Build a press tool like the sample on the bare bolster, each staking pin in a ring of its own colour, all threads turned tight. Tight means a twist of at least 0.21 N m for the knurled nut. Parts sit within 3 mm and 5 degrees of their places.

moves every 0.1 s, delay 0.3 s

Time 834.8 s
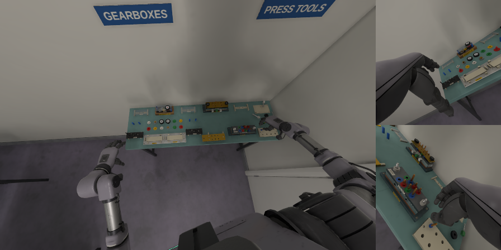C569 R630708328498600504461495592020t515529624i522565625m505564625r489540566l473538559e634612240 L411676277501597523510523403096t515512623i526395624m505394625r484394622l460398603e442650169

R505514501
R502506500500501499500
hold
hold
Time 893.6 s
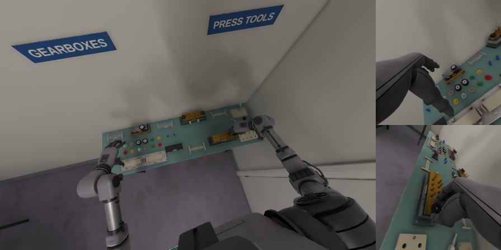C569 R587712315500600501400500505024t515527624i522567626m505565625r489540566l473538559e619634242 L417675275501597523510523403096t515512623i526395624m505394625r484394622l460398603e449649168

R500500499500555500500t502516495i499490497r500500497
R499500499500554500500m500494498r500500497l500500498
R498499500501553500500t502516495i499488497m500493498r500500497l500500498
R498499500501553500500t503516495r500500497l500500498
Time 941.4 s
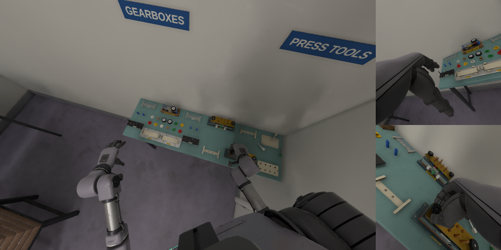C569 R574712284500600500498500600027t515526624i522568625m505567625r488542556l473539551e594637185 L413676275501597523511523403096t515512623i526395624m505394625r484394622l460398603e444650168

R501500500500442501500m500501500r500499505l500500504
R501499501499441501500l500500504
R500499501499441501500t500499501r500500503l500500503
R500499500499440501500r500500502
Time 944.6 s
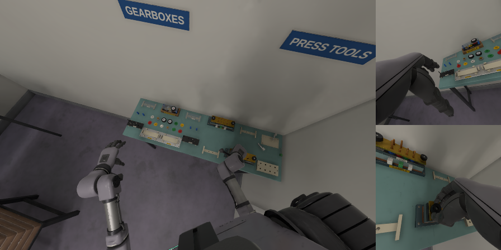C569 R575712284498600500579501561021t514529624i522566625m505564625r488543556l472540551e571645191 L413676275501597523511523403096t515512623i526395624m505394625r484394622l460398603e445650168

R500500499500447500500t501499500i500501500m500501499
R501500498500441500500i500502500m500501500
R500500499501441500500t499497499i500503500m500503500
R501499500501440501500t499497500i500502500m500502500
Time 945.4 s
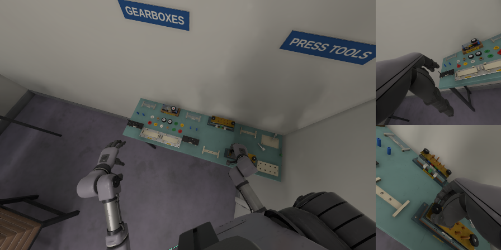C569 R574713284500600499507501600029t514525624i523570625m505569625r488543556l472540551e591638185 L413676275501597523511523403096t515512623i526395624m505394625r484394622l460398603e444650168

R501499500500443501500r500499505l500499504
R501499500499442501500r500500504l500499504
R500499500499441501500
R500499500499441501500
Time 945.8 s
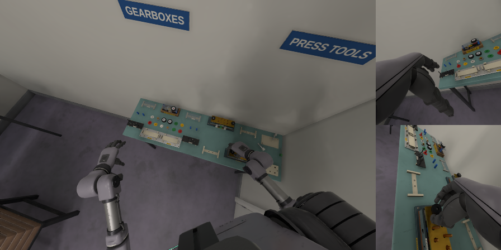C569 R575713284500600500432500574030t514524624i523570625m505569625r489540562l473539555e616630198 L413676275501597523511523403096t515512623i526395624m505394625r484394622l460398603e444650168

R500499500499441501500
R500499501499439501500
R500499501498440500500t501503500i500497500m500498500
R500499500499439499500t501504500i500495500m500496500
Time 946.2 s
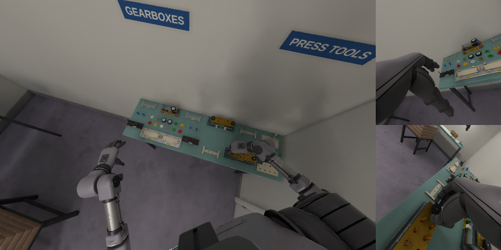C569 R575713284500600501400500502030t514524624i523570625m505569625r489540566l473538559e625628218 L413676275501597523511523403096t515512623i526395624m505394625r484394622l460398603e445650168

R499499500499451499500t500504500m500496500
R500499500498473499500t500503500i500499500m500499500
R501500500498502499500t501510497i500496498m500497498r500500498l500500498
R501500500499531499500t502518494i499493497m500494497r500500497
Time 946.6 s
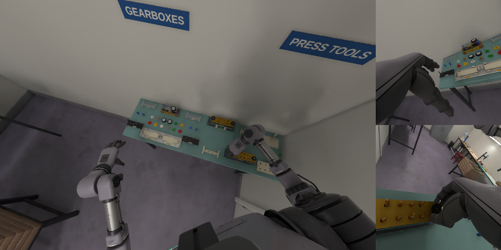C569 R575712284499600502432501426026t515527624i522567625m505567625r489540566l473538559e609641230 L413676275501597523511523403096t515512623i526395624m505394625r484394622l460398603e445650168

R501500499499550500500t502518494i499491497m500493497r500500497l500500498
R500499498499558500500i499490498m500493498r500500497l500500498
R499499498499560500500t502516495r500500497l500500498
R499499498500559501500r500500497l500500498
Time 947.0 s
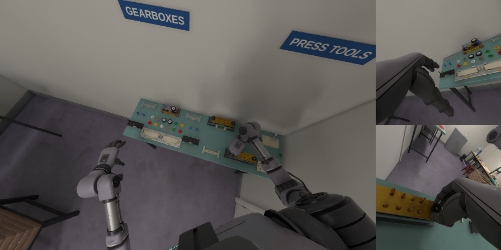C568 R575711286500600501435500424021t515530624i522566625m505565624r489540564l473538558e606640232 L412674277501597523510523403096t515512623i526395624m505394625r484394622l460398603e444648170

R499500499500560501500r500501497l500500498
R499500499500560500500
R498500499501559500500r500501498l500501498
R498500499501558500500
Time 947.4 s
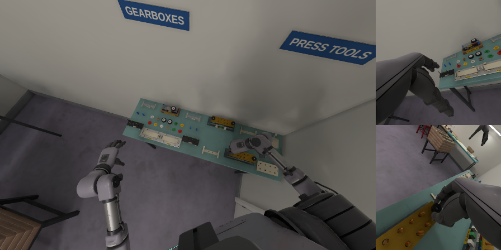C569 R575712284501600499400500494020t514530624i522566625m505565624r489540560l473538555e624629221 L413676275501597523511523403096t515512623i526395624m505394625r484394622l460398603e444650168

R498499500501558500500r500501498l500501498
R498500500501557500500
R498499500501550499500
R498499501501531499500r500501499l500501499
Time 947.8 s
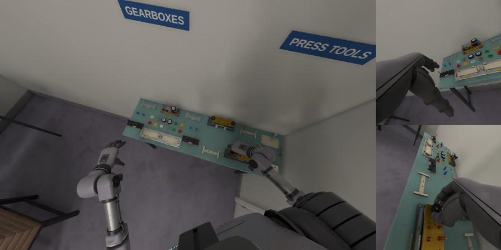C569 R575712284500600499428501569020t514530624i522566625m505565624r488541557l473539553e619629201 L413676275501597523511523403096t515512623i526395624m505394625r484394622l460398603e444650168

hold
hold
Rt504516495i499492497
R499499501500507500500
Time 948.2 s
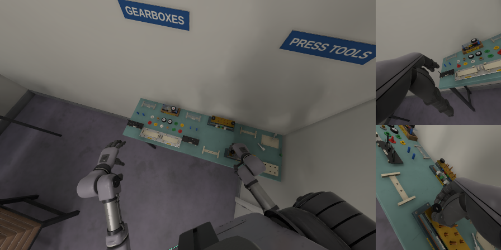C569 R574712284499600499485501599020t514530623i522565625m505565625r488542556l472540551e599635187 L413676275501597523511523403096t515512623i526395624m505394625r484394622l460398603e445650168

R499500501500528500500
R499500501500548500500
R499500501500557500500
R499499502500560499500
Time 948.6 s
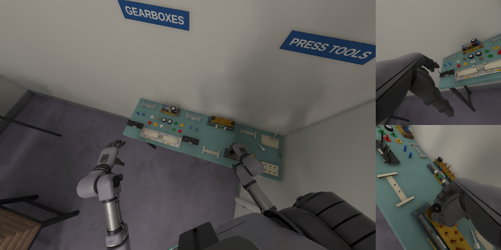C569 R575712284500600500490500599020t515530624i522565625m505564624r488543555l472540551e597636186 L413676275501597523511523403096t515512623i526395624m505394625r484394622l460398603e445650168

R499499502499560499500
R499499502499554499500t502511497i500494499m500496499
R500499501500533499500t500503500i500499500m500499500
R500499501500505499500t500499500i500501500m500500499
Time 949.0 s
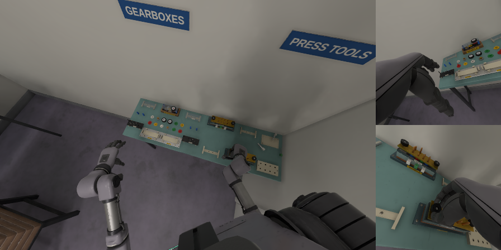C569 R575713284499600500557501582020t515530624i522565625m505564624r488543555l472540551e577642187 L413676275501597523511523403096t515512623i526395624m505394625r484394622l460398603e445650168

R500500500500474500500m500500499
R500500500500453500500t501500500i500501500m500501500
R500500499500443500500t501500500i500502500m500501500
R500500499501441500500t500499500m500501500
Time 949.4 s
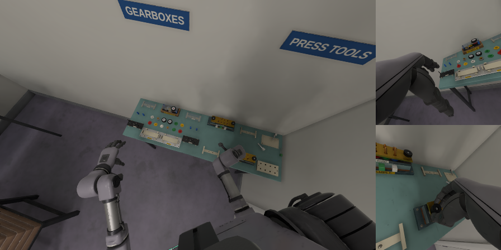C569 R574712284499600500588501547023t514528624i522566625m505565625r488543555l472540551e567647193 L413676275501597523511523403096t515512623i526395624m505394625r484394622l460398603e445650168

R501499499501440501500t500499499m500501500
R502499499500441501500i500499500
R501499500500442501500
R501500500500442501500t500499500i500499500m500501500r500499503l500499502
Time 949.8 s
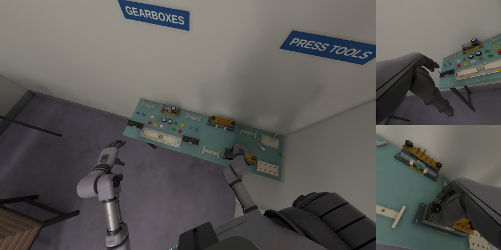C569 R574713284500600499535501594026t515527624i522568625m505567625r488543555l472540551e583641185 L413676275501597523511523403096t515512623i526395624m505394625r484394622l460398603e444650168

R501500499500443501500t500498501i500501500r500498506l500499504
R501500499500444501500l500499504
R500499500500442501500i500502501m500501501r500499505l500499504
R501499501499440501500r500499504l500499504
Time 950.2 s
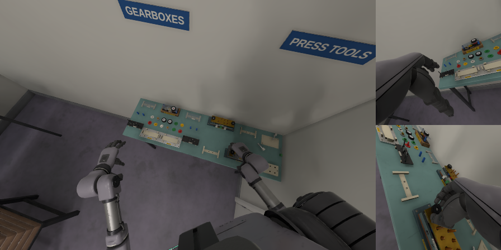C569 R574713284500600500455500589027t515526623i522567625m505568625r488543556l472540551e608633192 L413676275501597523511523403096t515512623i526395624m505394625r484394622l460398603e444650168

R501499501499439501500i500501500r500499504l500499503
R500499500499439501500l500499502
R500499500499440501500
R500499500498441500500t500502500i500498500m500498500r500500501l500500501
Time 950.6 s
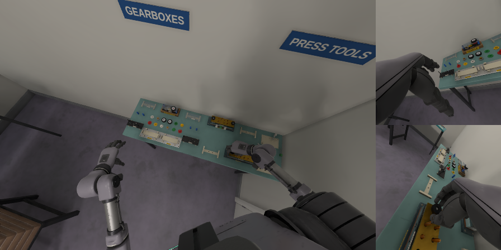C569 R575713284501600501405500531030t515524624i522569626m505569625r489541563l473538557e625626212 L413676275501597523511523403096t515512623i526395624m505394625r484394622l460398603e445650168

R500500500498441500500t500505500i500496500m500495500
R500500500498444499500i500496500
R499499500498464499500t500502500i500499500m500498499
R500499500499490499500t500508498i500497499m500497498r500500498l500500499
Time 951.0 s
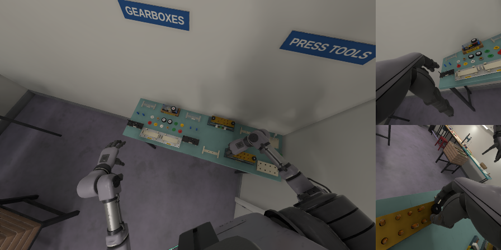C569 R575713284499600502414500450030t515525624i522569625m505569626r489540566l473538559e616636227 L413676275501597523511523403096t515512623i526395624m505394625r484394622l460398603e445650168

R502500499499521499500t501516495i499493498m500494497r500500497l500500497
R501500499499544499500t501518494i499491497m500492497r500500497
R501499498499557500500t502517495r500500497l500500498
R500499498499560500500t503517495i499490498m500491497r500500497l500500498
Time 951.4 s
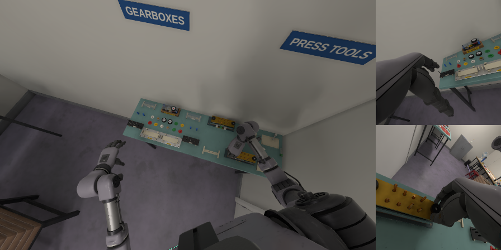C568 R575711286499600500449500414023t515528624i522567625m505565625r489540566l473538559e601643234 L412674277501597523510523403096t515512623i526395624m505394625r484394622l460398603e444648170

R500499498499560500500r500500497l500500498
R499500499500560500500r500500497l500500498
R499500498501559501500
R499500498501560501500t503515496i499492498m500493498r500501497l500501498
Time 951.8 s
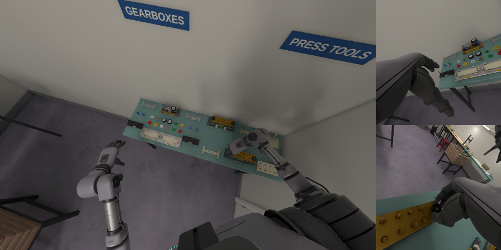C569 R575713284500600500406500466021t514530624i522566625m505564624r489540561l473538556e619633225 L413676275501597523511523403096t515512623i526395624m505394625r484394622l460398603e444650168

R499500499500559501500t503513496i499493498m500494498l500501498
R499500499500558500500t503510497i500494498m500495498l500501498
R498500499501558499500t502509498i500495499m500496499r500501499
R498500499501556499500l500501499
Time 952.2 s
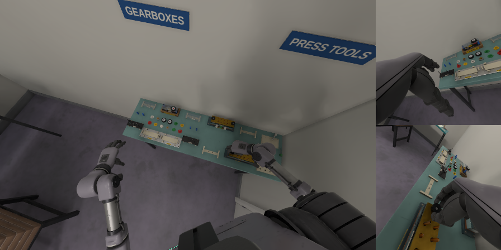C569 R575713284500600499412500547020t515529624i522565625m505564625r489540558l473538554e624627208 L413676275501597523511523403096t515512623i526395624m505394625r484394622l460398603e444650168

R498500500500558499500t502511497i500494498m500495498r500502499
R499500500500559499500t502510497m500495498l500501499
R498500501500560499500i500495498m500496498
R498500501501560499500t502511497m500495498
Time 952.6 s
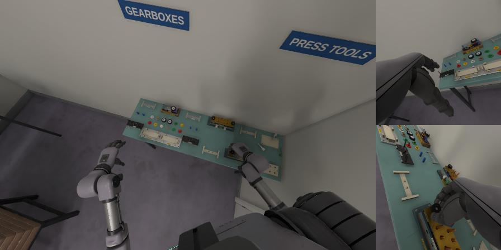C569 R575713284499600499472501596021t515529624i522566626m505564625r488542556l472539552e603634189 L413676275501597523511523403096t515512623i526395624m505394625r484394622l460398603e445650168

R499500501500560499500t503515496i499492498m500493498
R499499501500558499500t503515496
R499499501500542499500t501506498i500497499m500497499
R499499501500517499500t499500500i500501500m500501500
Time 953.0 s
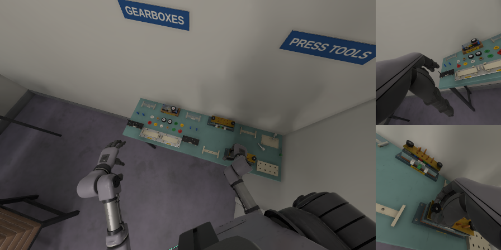C569 R575713284499600499552501586021t515529624i522566625m505564625r488543556l472540551e579642186 L413676275501597523511523403096t515512623i526395624m505394625r484394622l460398603e445650168

R499500501500486500500t500499500
R499500501500460500500t501499500i500501500m500501500
R500500499500446500500t501499500i500501500
R500500499500442500500t500498500i500502500m500501499
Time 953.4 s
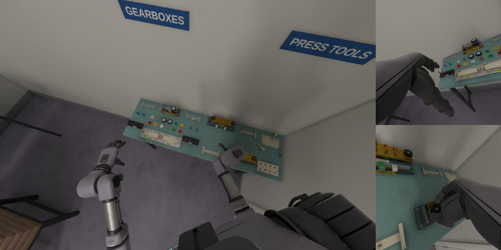C569 R575713284499600500589500546023t514528624i522566625m505565625r488543556l472540551e567647194 L413676275501597523511523403096t515512623i526395624m505394625r484394622l460398603e445650168

R500499499501441501500i500501500
R501499499501441501500m500501499
R502499499501441501500
R501499500500442501500m500501500r500499502l500499502
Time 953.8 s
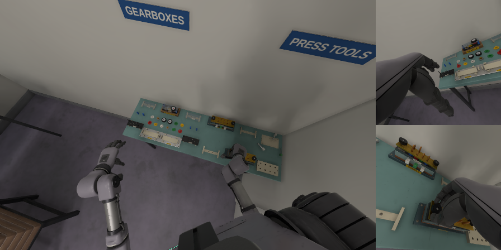C569 R574713284500600499542501591026t515526624i522568625m505566625r488543556l472540551e581641186 L413676275501597523511523403096t515512623i526395624m505394625r484394622l460398603e444650168

R501499500500443501500t500499500i500501500m500502501r500498505l500499504
R501500500500444501500r500498506l500498505
R501500500500443501500r500498506l500499505
R500499500499442501500r500499505l500499504
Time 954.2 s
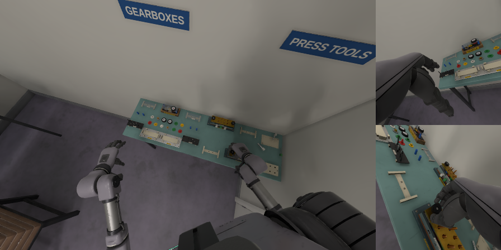C569 R575713284500600500462500592028t515525624i522568625m505568624r488543556l472540551e606633190 L413676275501597523511523403096t515512623i526395624m505394625r484394622l460398603e444650168

R500499500499441501500
R500499500499441501500r500500502
R500499501499441501500i500501500l500500501
R500499501498440500500t500499500r500500501
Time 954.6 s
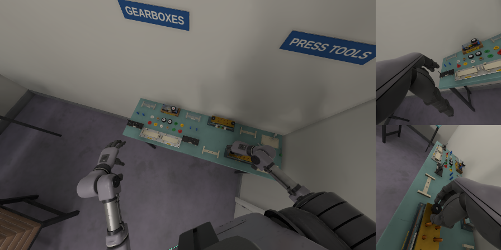C569 R575713284501600501407500537029t515525624i522569625m505569625r489540564l473538558e625626210 L413676275501597523511523403096t515512623i526395624m505394625r484394622l460398603e445650168

R500499501498441500500t500503500i500497500m500497500
R500500500499440499500t500504500m500496500
R500499500499455499500i500496500m500496500
R499499500498478499500t501500500i500501500m500499500
